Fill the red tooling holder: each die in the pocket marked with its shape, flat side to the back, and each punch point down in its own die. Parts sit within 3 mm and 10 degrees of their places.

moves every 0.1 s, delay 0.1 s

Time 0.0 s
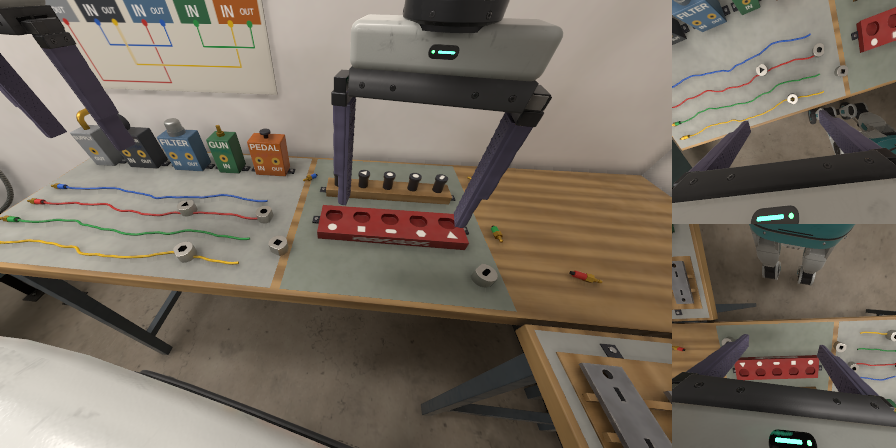C546 R519550303500600500404500528128e584495267 L407543334500600500596500472128e381493265 E516546

hold
B500500503
B500500512
B500500525
R499500500 L499500499 B500500537
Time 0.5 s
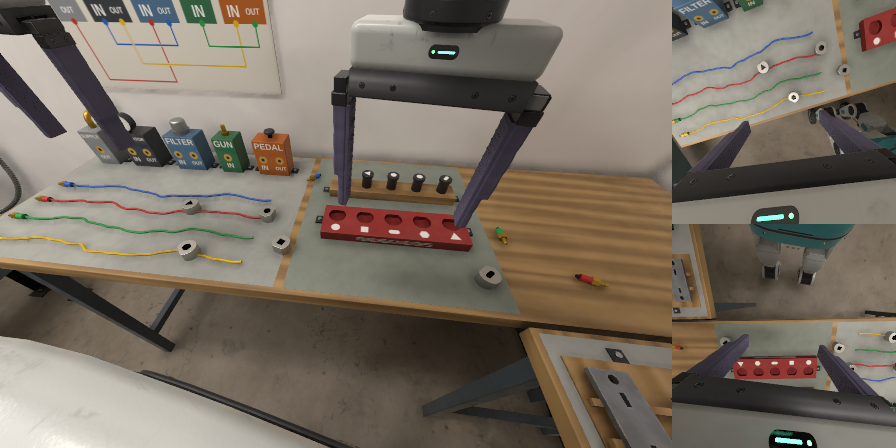C546 R519550303500600500404500528128e584495267 L407543333500600500596500472128e381493265 E516546

B500500548
R499500500 L499500499 B500500557
L499500500 B500500564
L499500500 B500500569
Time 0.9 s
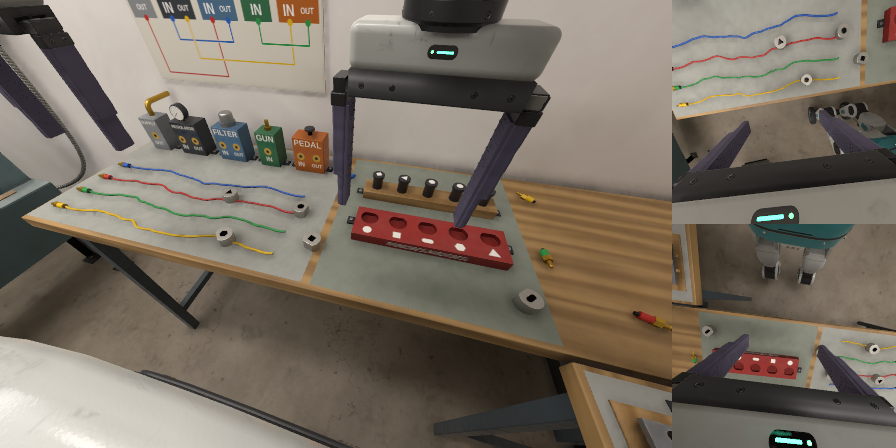C546 R519550303500600500404500528128e584495267 L406543333500600500596500472128e381494265 E516546

B500500573
B500500575
B500500575
B500500572
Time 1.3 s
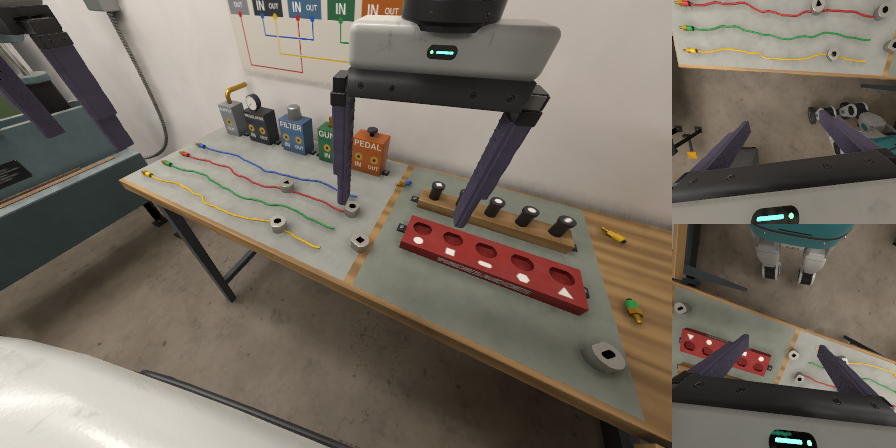C546 R519550303500600500404500528128e584495267 L406543333500600500596500472128e381494265 E516546

B500500567
R500500500 B500500560
B500500552
B500500543
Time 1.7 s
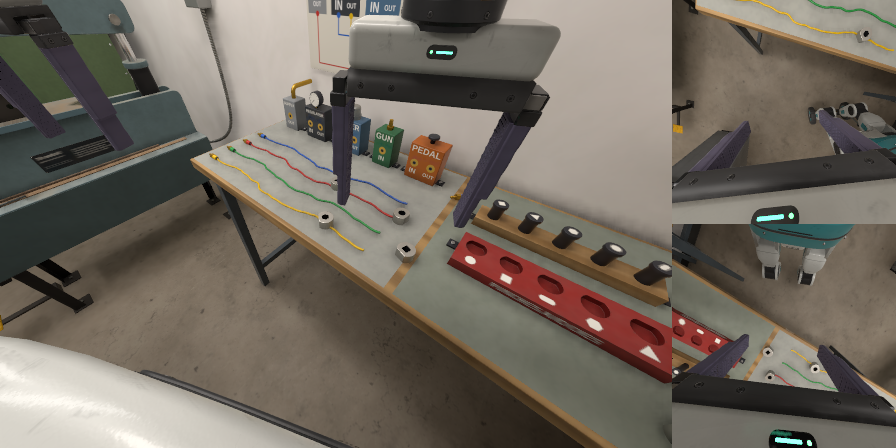C546 R519550303500600500404500528128e584495267 L406543333500600500596500472128e381494265 E516546

B500500532
R501500500 L501500500 B500500520
B501500508
L502500501 B508500504
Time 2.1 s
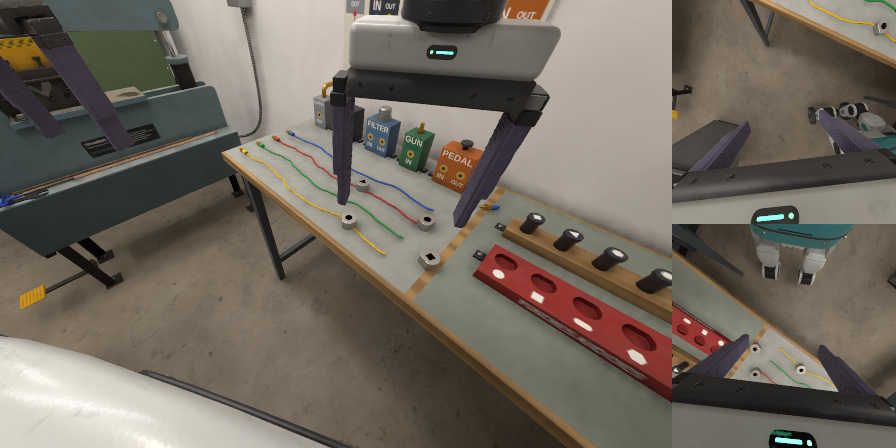C546 R519550303500600500404500528128e584495267 L406543333500600500596500472128e381494265 E516546

R501500500 B522500507
B537500513
B548501518
B554501520
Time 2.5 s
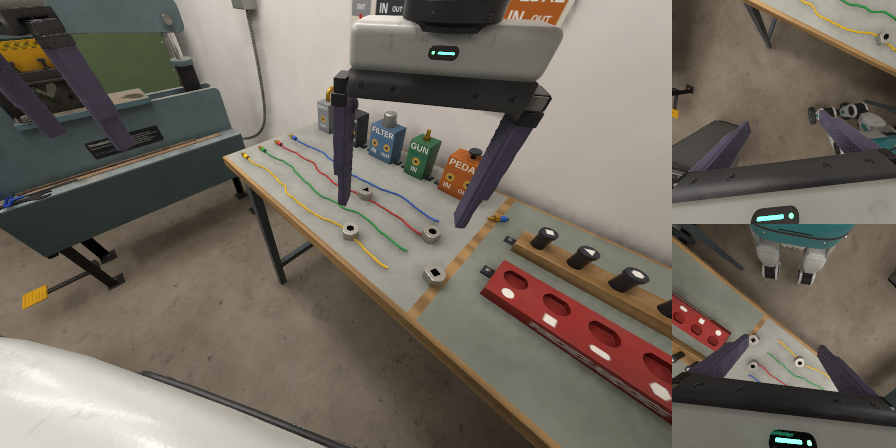C546 R519550303500600500404500528128e584495267 L407543333500600500596500472128e381493265 E516546

B555501520
L499500499 B551501519
L500500500 B542501516
B529500511
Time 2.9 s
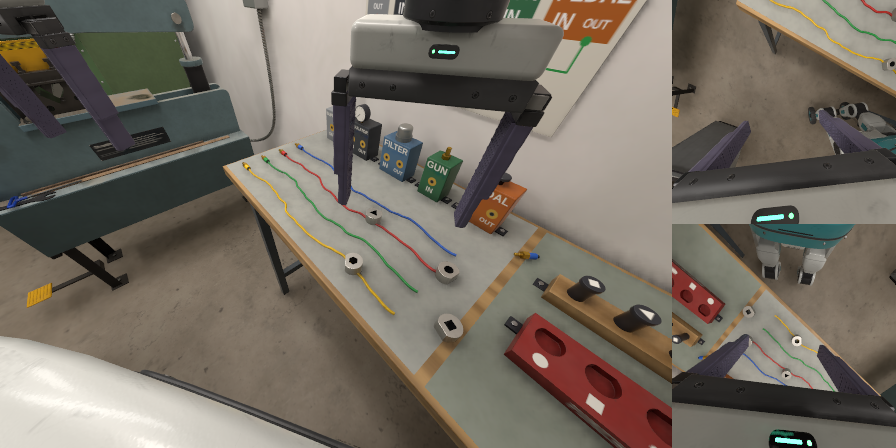C546 R519550303500600500404500528128e584495266 L407543333500600500596500472128e381493264 E516546

B514500505
hold
hold
hold
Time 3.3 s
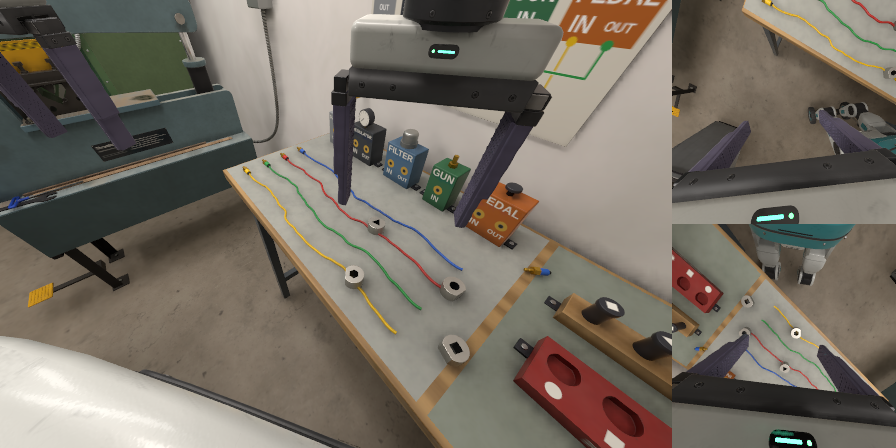C546 R519550303500600500404500528128e584495267 L407543334500600500596500472128e381493266 E516546

hold
hold
hold
hold
E488500
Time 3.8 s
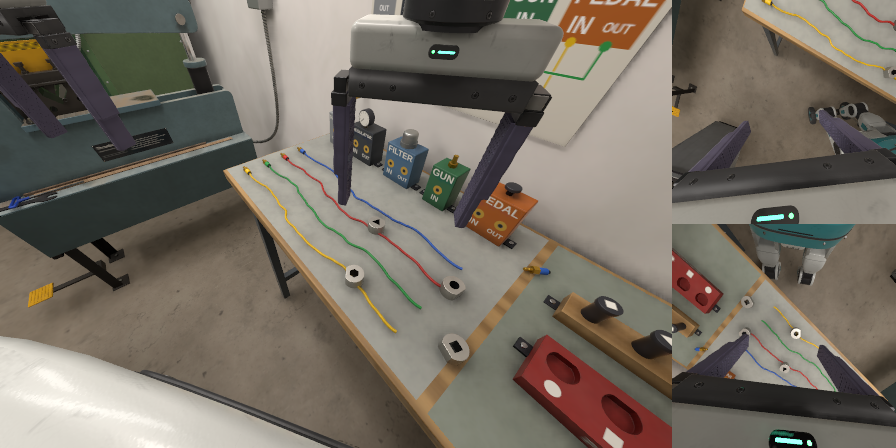C546 R519550303500600500404500528128e584495267 L407543334500600500596500472128e381493265 E516546

E463500
E430500
E400500
E382500
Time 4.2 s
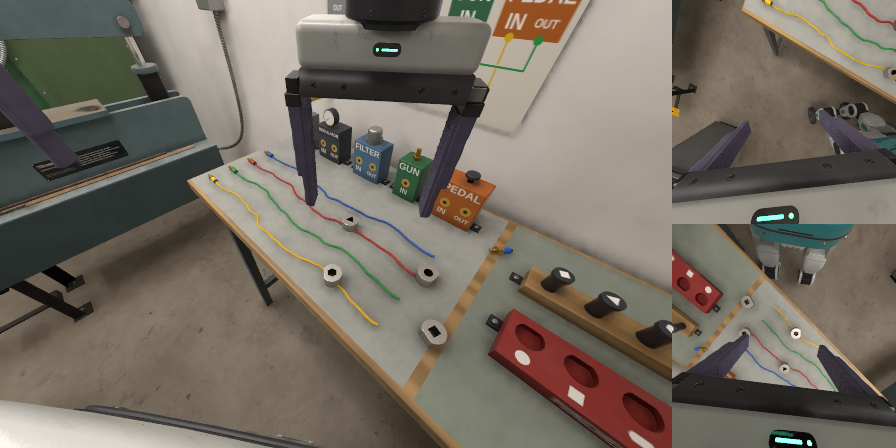C546 R496550305500600500400500497128e568495291 L379543299500600500600500503128e376493227 E498546

E381500
E397500
E428500
hold
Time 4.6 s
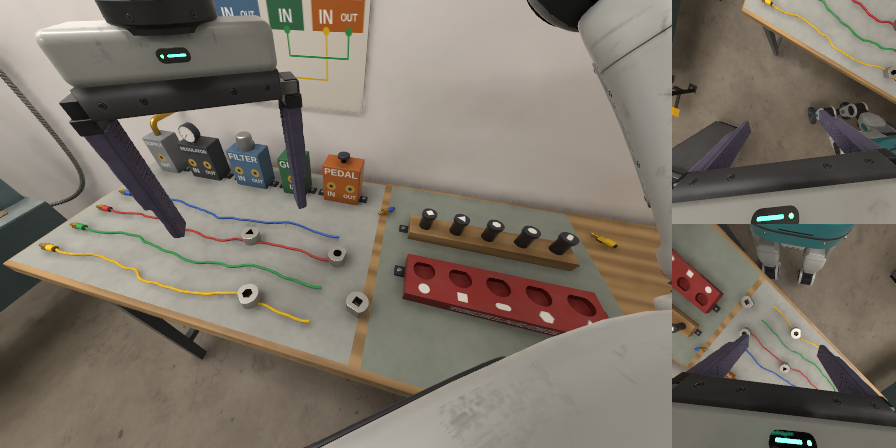C546 R467550298500600500409500458128e539495313 L361543247500600500591500542128e387493179 E475546

hold
hold
hold
hold
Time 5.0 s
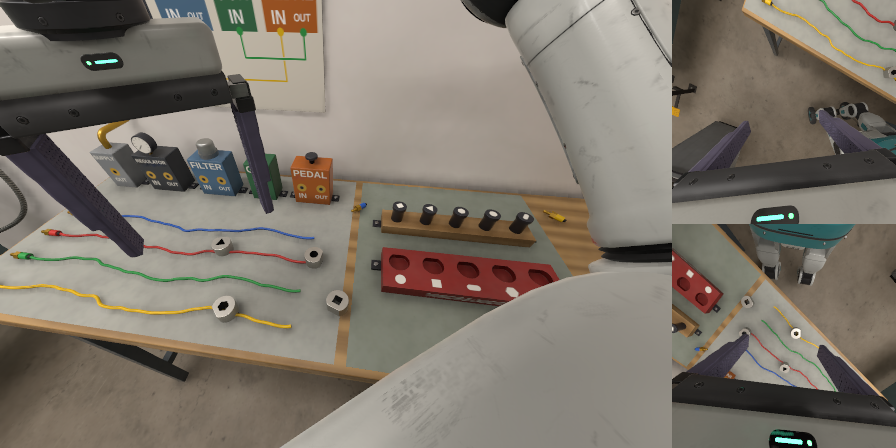C546 R463550296500600500412500453128e534495315 L361543239500600500588500547128e390493172 E472546

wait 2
R500500500500500500460
R500500500500500500460
R500500500500500500460
hold
R500500500500500500460
R500500500500500500460
R500500500500500500475
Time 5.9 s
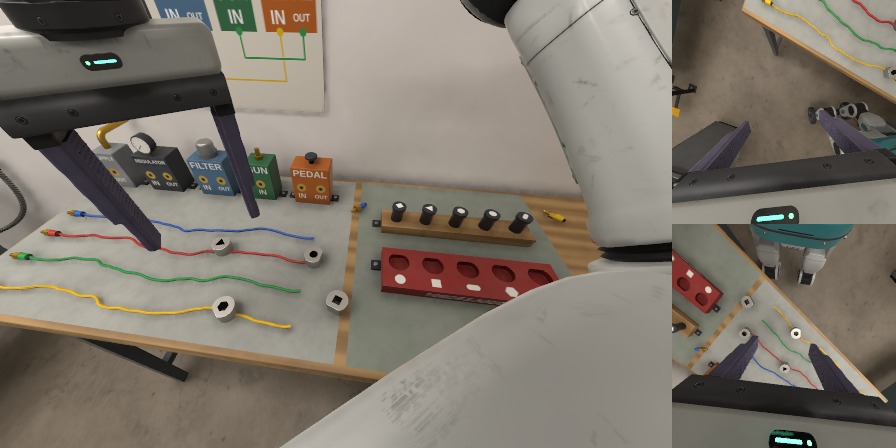C546 R463550296500600500412500453077e534495315 L361543239500600500588500547128e390493172 E472546

hold
R497506500500499500500
R492517500500498500500
R486530500500497500500
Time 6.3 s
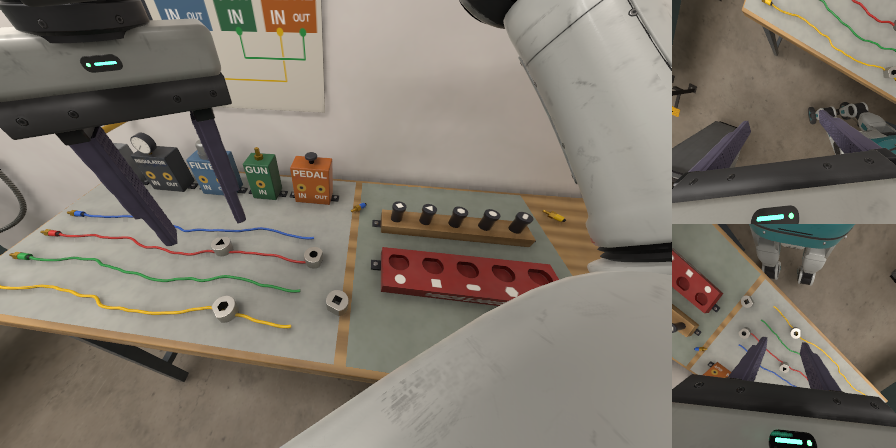C546 R461554296500600500412500452062e533497316 L361543239500600500588500547128e390493172 E472546

R482541501500495500500
R482547501500494500500
R483550501500495500500e483521504
R485551501500495501500
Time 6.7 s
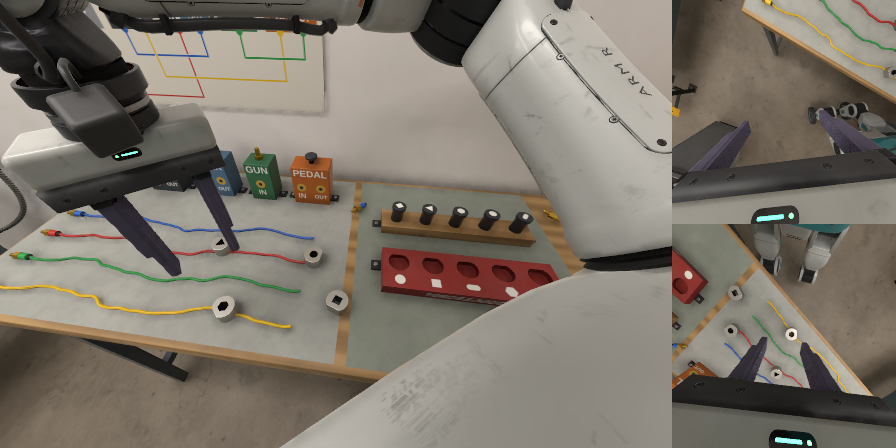C546 R454571296501600500416500446062e525506318 L361543239500600500588500547128e390493172 E472546

R487551500500494501500
R490551500500494500500
R494549501500495501500
R497542500500496501500
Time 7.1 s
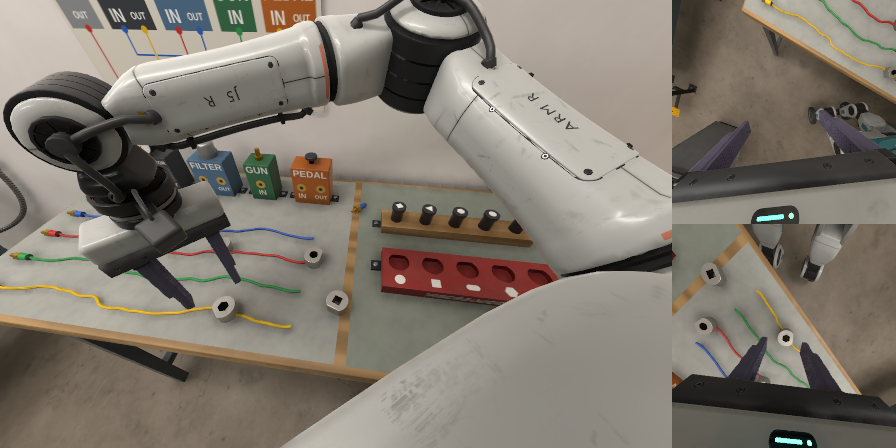C546 R449594296501600499421500439062e519518319 L361543239500600500588500547128e390493172 E472546

R499532500
R500520500
R500508500
R500501500
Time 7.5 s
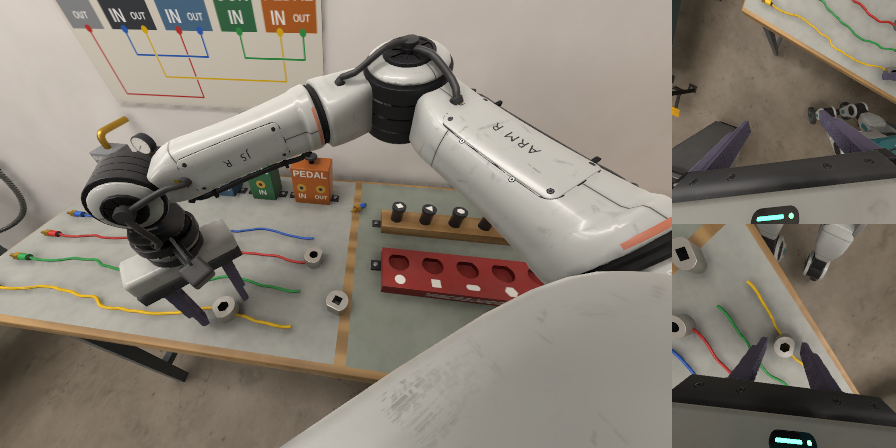C546 R449606296500600499423500437062e518523320 L361543239500600500588500547128e390493172 E472546

hold
hold
R500501501
R499502501501500500462
hold
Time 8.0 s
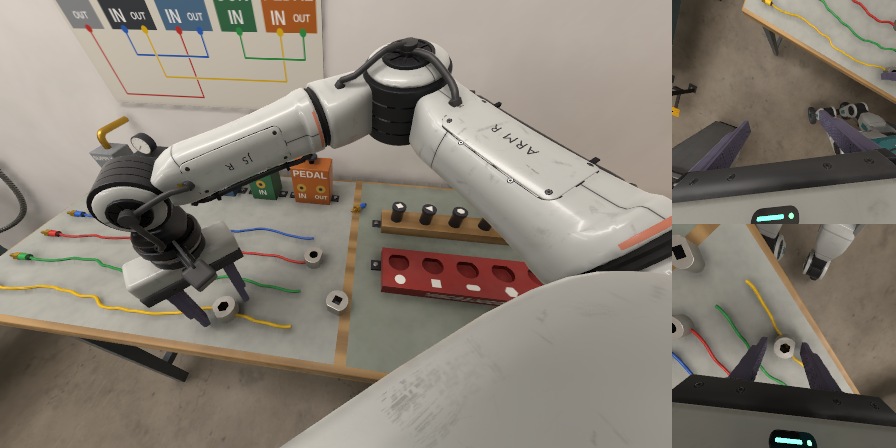C546 R448607296500600500422500437062e518523320 L361543239500600500588500547128e390493172 E472546

hold
hold
hold
hold
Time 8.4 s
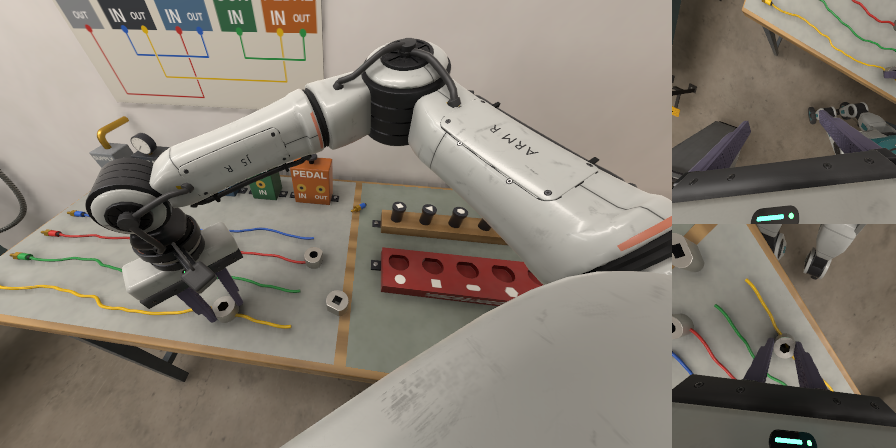C546 R448607296500600500422500437038e518523320 L361543239500600500588500547128e390493172 E472546

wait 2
R503487500500506500500e503489499
R507475501500511500500e509482500
R517472502500515500500e519480504
R528475503499518500500
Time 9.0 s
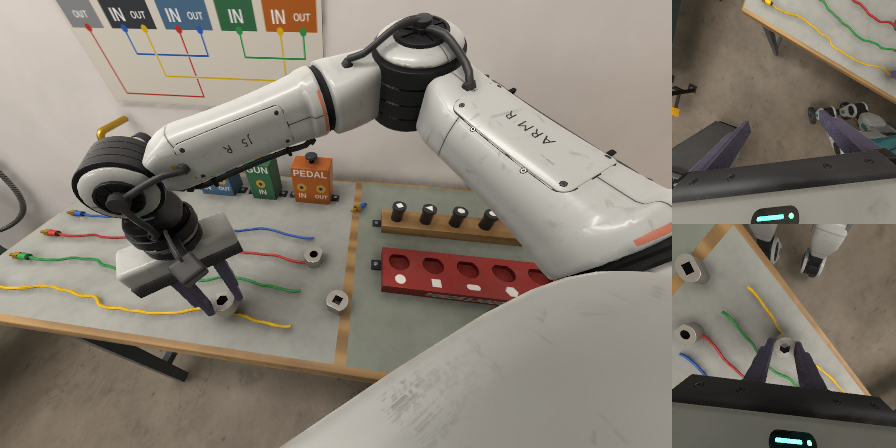C546 R452598297500600501414500449038e522517321 L361543239500600500588500547128e390493172 E472546

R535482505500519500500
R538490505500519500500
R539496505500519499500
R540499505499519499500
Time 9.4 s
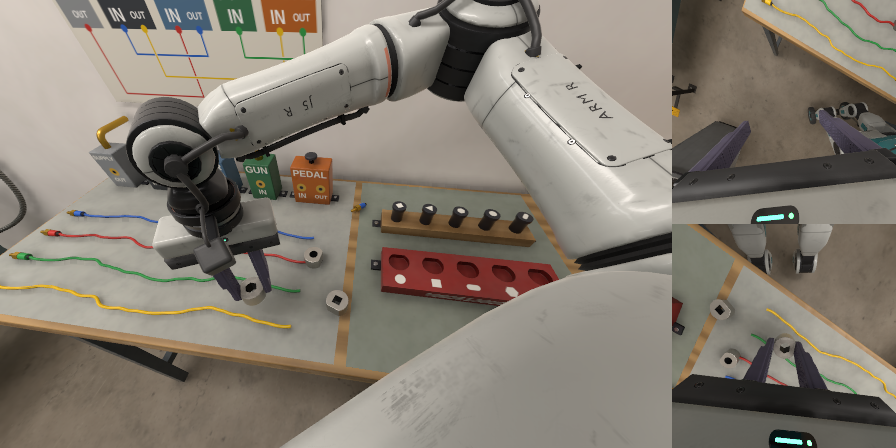C546 R469593299499600501403500476038e538511325 L361543239500600500588500547128e390493172 E472546

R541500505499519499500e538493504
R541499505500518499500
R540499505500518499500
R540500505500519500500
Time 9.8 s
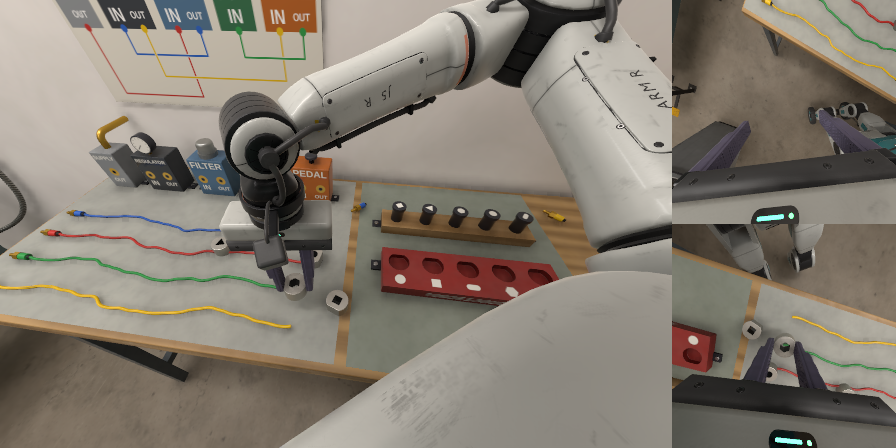C546 R487593301500600500400500505024e556509326 L361543239500600500588500547128e390493172 E472546

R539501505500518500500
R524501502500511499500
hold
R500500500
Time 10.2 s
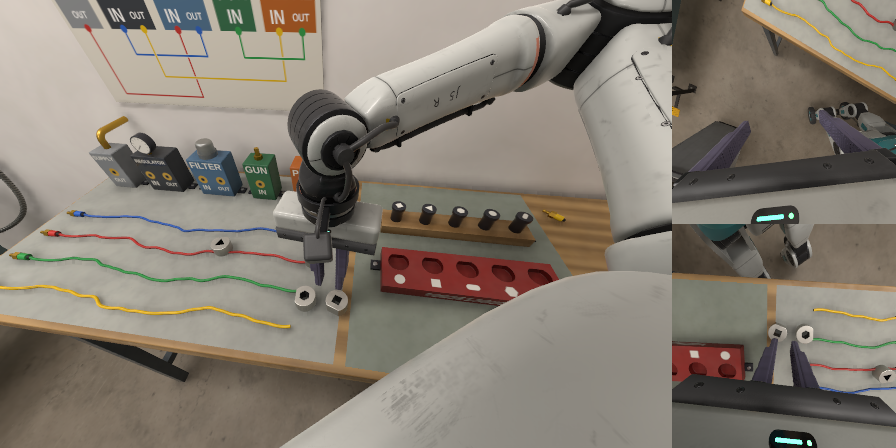C546 R497593302500600501403499522024e567510325 L361543239500600500588500547128e390493172 E472546

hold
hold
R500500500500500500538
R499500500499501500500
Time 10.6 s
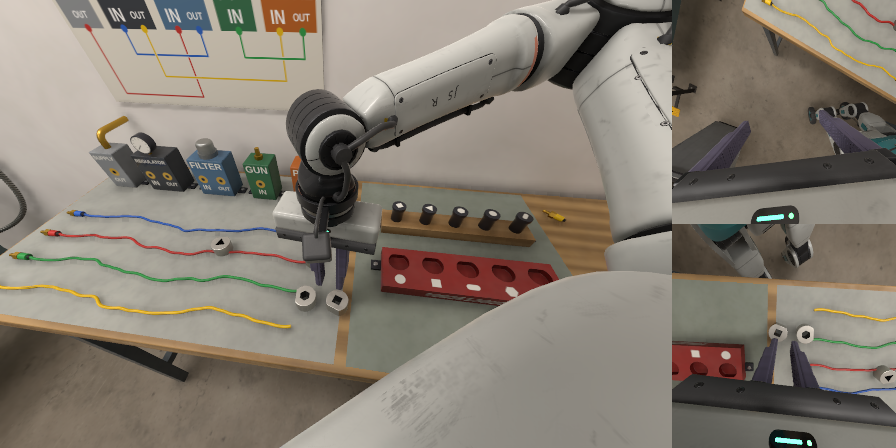C546 R497593302500600501403500522024e567510325 L361543239500600500588500547128e390493172 E472546

R493501499499507500500
R487501499500514500500
R485502499500517500500
R485503499500517500500
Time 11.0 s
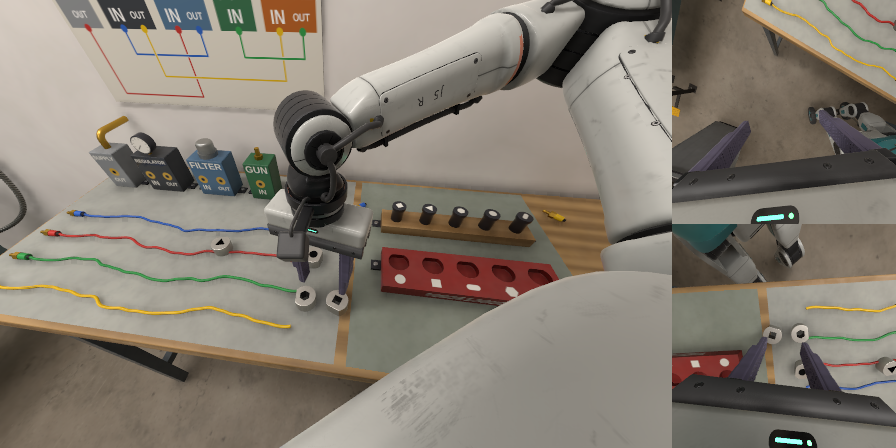C546 R493594302500600500408500539062e562509326 L361543239500600500588500547128e390493172 E472546

R486505499500517500500
R487507499500517501500
R489510499500517501500
R491512499500517500500e487499500
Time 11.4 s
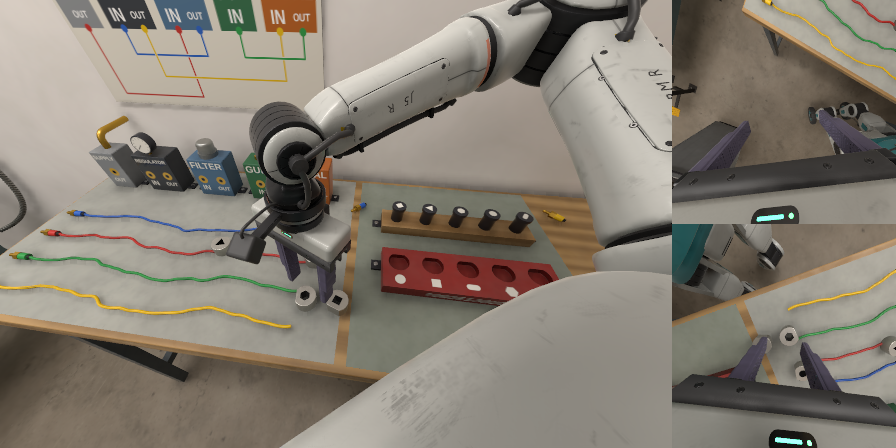C546 R487598301500600500424500565062e555509326 L361543239500600500588500547128e390493172 E472546

R494514499500517500500
R496515500501516501500
R499518500500510501500
R500518500500503500500
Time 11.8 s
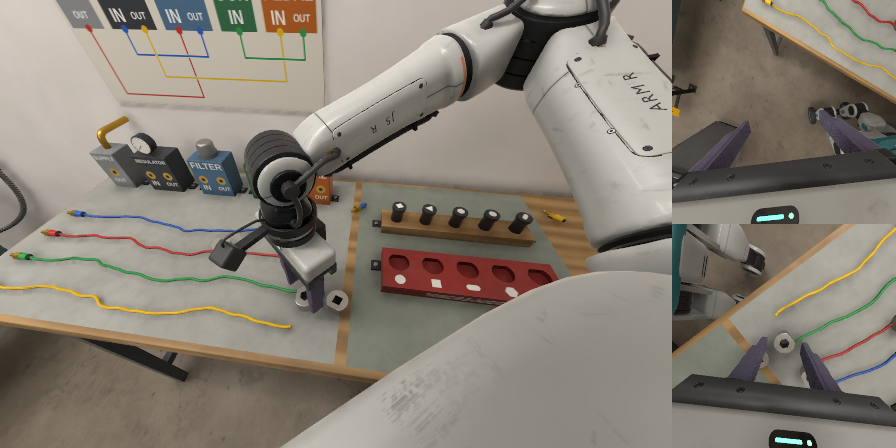C546 R485605301500600500438500578062e551511326 L361543239500600500588500547128e390493172 E472546

R500512500
hold
hold
hold
R500500500500500500466
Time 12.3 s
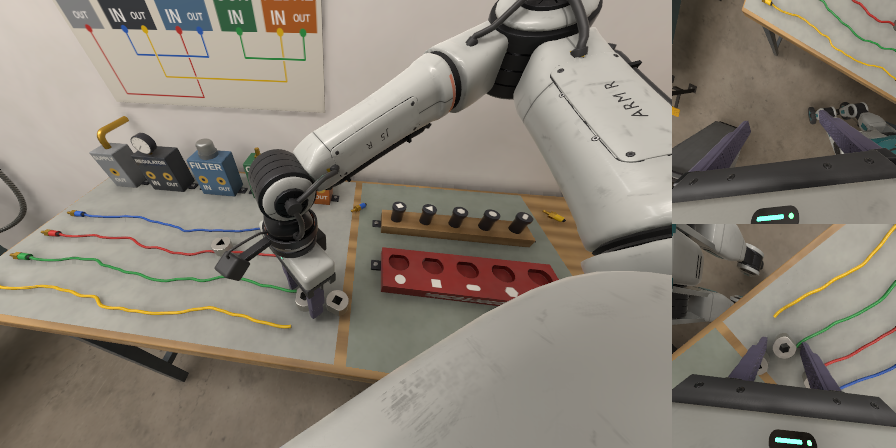C546 R485607301500600500437500578062e550512327 L361543239500600500588500547128e390493172 E472546

hold
hold
hold
hold
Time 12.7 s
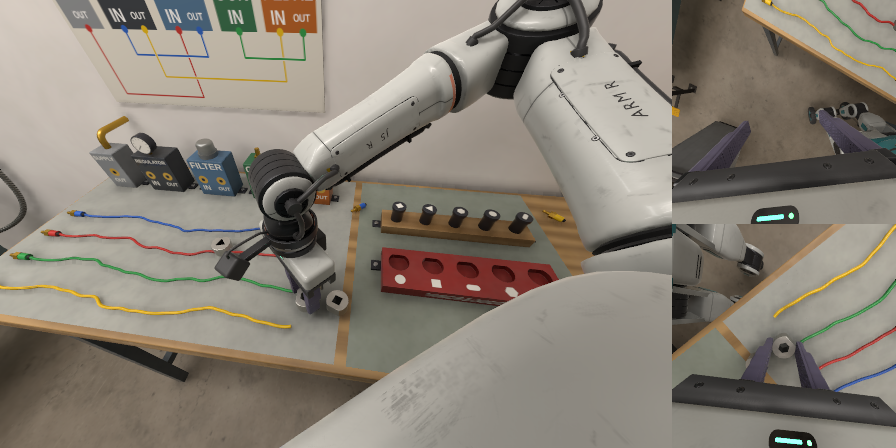C546 R485607301500600500437500578041e550513327 L361543239500600500588500547128e390493172 E472546

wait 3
R502488500500505500500
R505475501500510500500
R513469502500513500500
R524470503500516500500e532483492
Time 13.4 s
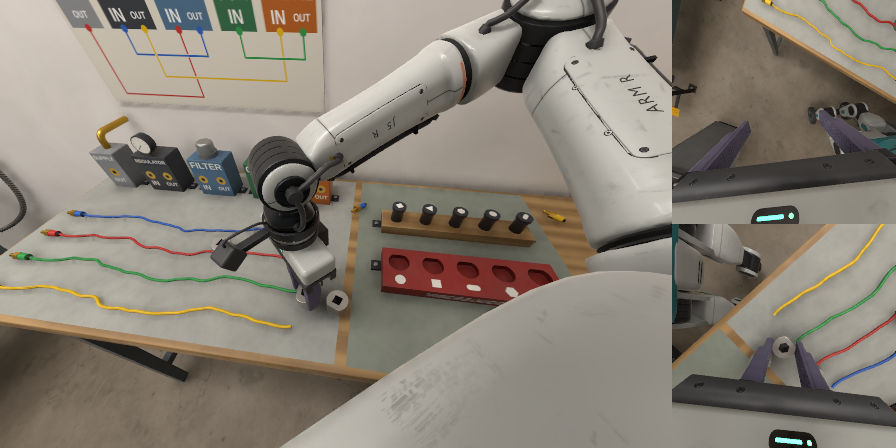C546 R488598302500600500448500585041e556508326 L361543239500600500588500547128e390493172 E472546

R533476504500518500500e540487491
R538484504500518500500e544495491
R540491505500518500500e546501490
R542495506500518499500e547505488
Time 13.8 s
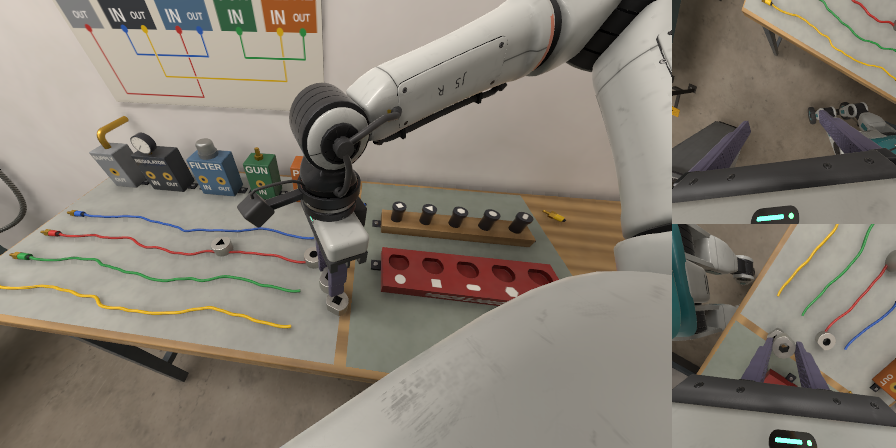C546 R502591303499600500470499595041e576505321 L361543239500600500588500547128e390493172 E472546

R542498505499518499500e547510486
R542500505500518499500e547515484
R542500506500518499500e547520481
R543500506500518499500e546524477
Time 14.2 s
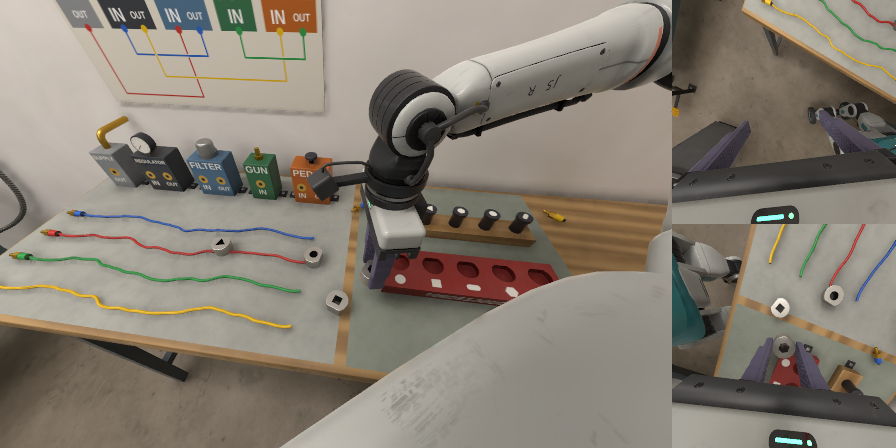C546 R520590306499600500498500600041e598512314 L361543239500600500588500547128e390493172 E472546

R543500505500518499500e545528473
R542499505500518499500
R542499506500518499500
R543500506500518499500
